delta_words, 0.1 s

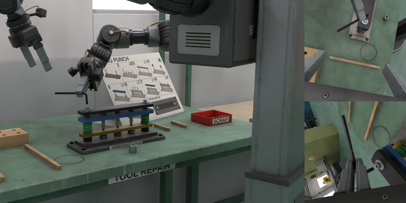R -232 245 1433, -21 50 -84, 14 87 48, 5. L -339 148 1350, 33 91 25, 59 0 -80, 110. Base. Camera 1293, 0 19 98, 100 -1 0

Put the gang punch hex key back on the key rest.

R right 9 up 12 away 6 tipaway 1 ccw 1 close 5 L right 0 B500500500
